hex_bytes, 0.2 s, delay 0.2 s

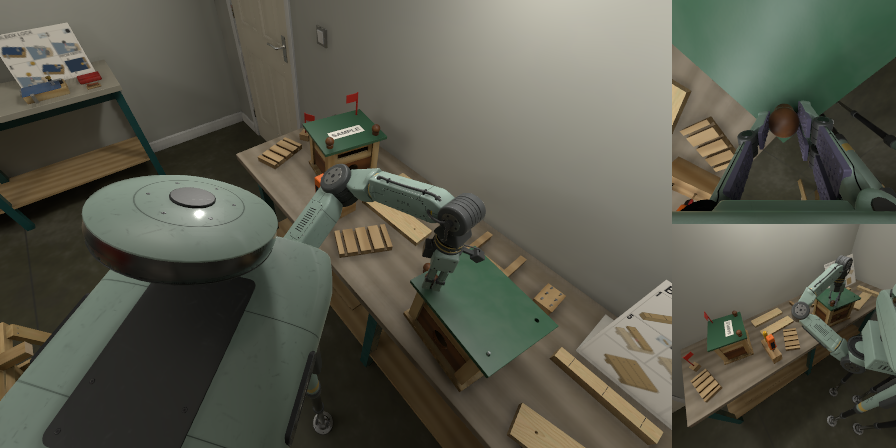R 251 709 418, 0 100 0, -24 0 -97, 33. Base. Camera 957, 0 76 65, 100 0 0

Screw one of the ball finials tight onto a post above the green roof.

8008008007FE800818FFB800800800
